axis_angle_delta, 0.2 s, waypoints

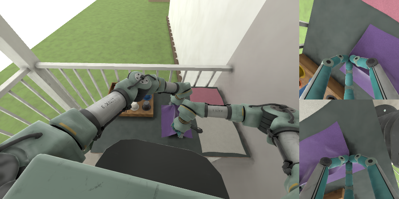R 395 -101 51, -2 0 -100, -64 77 1, 2, tips 0 -9 144, 7 3 143, -9 5 144. L 610 -63 52, 34 6 -94, -31 -94 -17, 3, tips 0 10 145, 9 -5 146, -7 -4 145. Base. Head 12 52. Camera 98 14 706, 61 12 -79, 20 -98 0

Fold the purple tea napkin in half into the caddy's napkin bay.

right position: 0.1 0.1 1.1; rotation: -0.24 0.96 0.15 0.1; gripper: 0.0; thumb: 0.0 0.8 -0.4; index: -1.0 -0.5 -0.6; middle: 1.1 -0.6 -0.6
left position: 0.1 0.0 1.1; rotation: -0.19 0.98 0.04 0.1; gripper: 0.0; thumb: 0.0 -1.0 -0.5; index: -1.5 0.9 -1.0; middle: 1.5 0.8 -0.9
base: 0.0 0.0 0.0
head: 0.1 0.0
